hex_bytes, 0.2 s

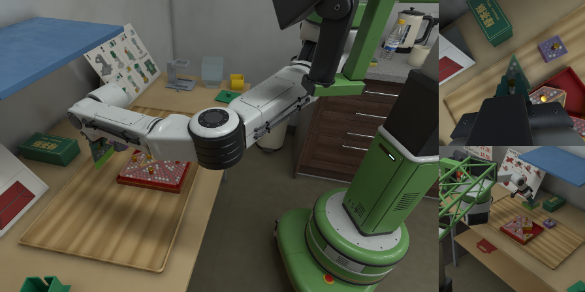R -361 532 648, -44 85 29, 56 1 83, 17. Base. Camera 667, 2 63 78, 100 -4 0

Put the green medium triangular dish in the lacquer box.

7E68A77F08DE800673FFF800800800
